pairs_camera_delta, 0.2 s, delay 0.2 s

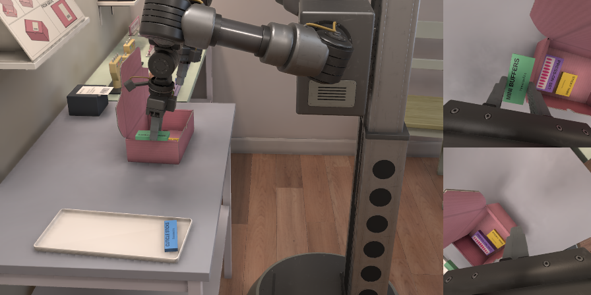R -137 -218 1913, -24 92 30, 56 -12 82, 0. L -183 -43 1624, -16 88 46, 12 -44 89, 39. Base. Camera 798, -2 -90 -44

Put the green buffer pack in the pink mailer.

R: position x=+0 y=+0 z=+0 | L: position x=+12 y=-31 z=+87 rotation rx=+0.1 ry=+1.5 rz=+0.7 grip=-2 | base forward=+0 left=+0 turn_left=+0.0
